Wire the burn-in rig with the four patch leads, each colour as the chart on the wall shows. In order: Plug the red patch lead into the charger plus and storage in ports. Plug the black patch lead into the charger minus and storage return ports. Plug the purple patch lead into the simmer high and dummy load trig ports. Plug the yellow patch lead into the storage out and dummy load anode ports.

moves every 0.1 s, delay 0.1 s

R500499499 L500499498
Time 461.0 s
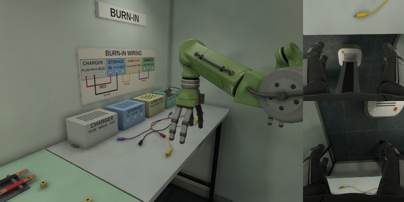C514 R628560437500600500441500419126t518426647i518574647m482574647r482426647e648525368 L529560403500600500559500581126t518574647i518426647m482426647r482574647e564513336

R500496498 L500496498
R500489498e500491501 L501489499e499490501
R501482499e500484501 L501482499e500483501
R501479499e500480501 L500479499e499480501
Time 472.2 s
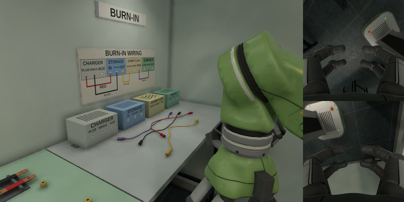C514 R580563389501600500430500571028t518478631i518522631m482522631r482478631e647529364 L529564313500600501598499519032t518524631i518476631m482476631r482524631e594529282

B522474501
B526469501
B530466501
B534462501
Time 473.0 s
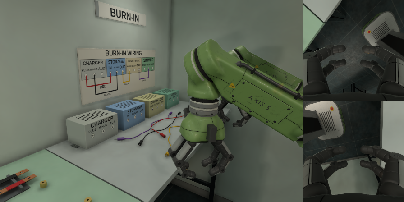C514 R576564430501600500430500571028t518478631i518522631m482522631r482478631e643529402 L525564353501600501598499519032t518524631i518476631m482476631r482524631e591529320

B546448502
B547447502
B547446501
B547446501
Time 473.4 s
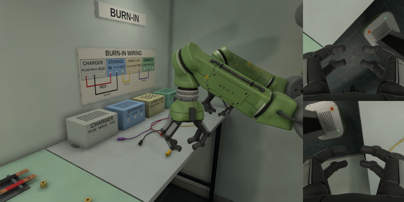C514 R572564460501600500429501571028t518478631i518522631m482522631r482478631e640529432 L522564383501600500598499520032t518524631i518476631m482476631r482524631e587529350

B547446502
B547447502
B546448502
B544450501
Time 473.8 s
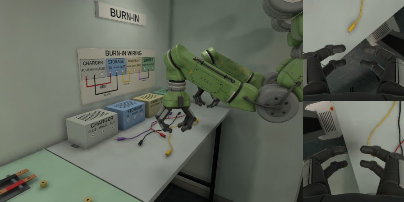C514 R568564492501600500429501570028t518478631i518522631m482522631r482478631e636529464 L519564414501600500598499520032t518524631i518476631m482476631r482524631e584529381

B542453501
B540455501
B537458502
B534462502
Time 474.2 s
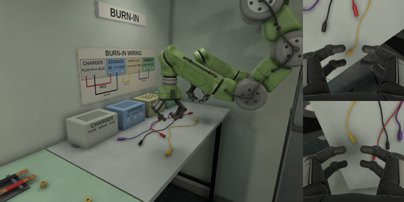C514 R565564519501600500429501570028t518478631i518522631m482522631r482478631e633529492 L516564441501600500598499521032t518524631i518476631m482476631r482524631e581529409

B531466501
R500499498 B526470501
B522474501
B518479501
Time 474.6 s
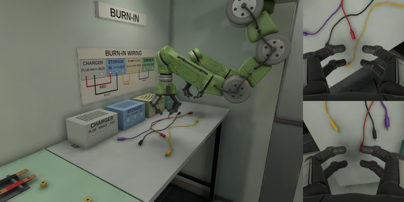C514 R562564538501600499428501570028t518478631i518522631m482522631r482478631e630529512 L513564460501600500598499521032t518524631i518476631m482476631r482524631e579529429

B514484500
B509490500
B505495500
hold
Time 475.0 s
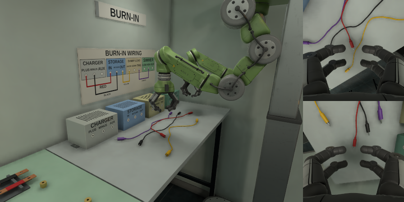C514 R561564546501600499428501570028t518478631i518522631m482522631r482478631e629529522 L512564468500600500598500521032t518524631i518476631m482476631r482524631e578529438

hold
hold
hold
hold
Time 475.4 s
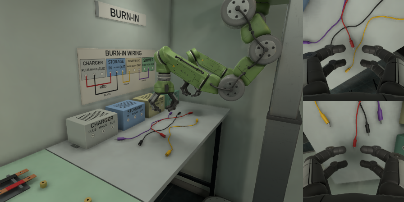C514 R561564545501600500428500570028t518478631i518522631m482522631r482478631e629529522 L512564467501600501598499521032t518524631i518476631m482476631r482524631e578529439

hold
hold
hold
hold
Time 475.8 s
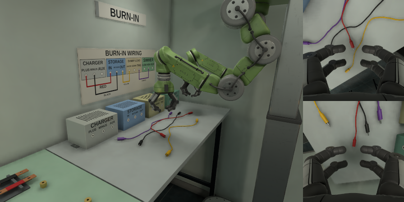C514 R561564546501600500428501570028t518478631i518522631m482522631r482478631e629529522 L512564468501600500598499521032t518524631i518476631m482476631r482524631e578529439

R500506499500501500500t500501499i500499499m500499499r500501499 L500506499
R499515499500502500500t500504498i500496498m500496498r500504498e499504500 L500515499e502508499
R497526499500504500500t500501500i500498500m500498500r500502500e502500499 L498526499e503514499
R496536498500507501500t500502499i500497499m500497499r500503499 L497536500
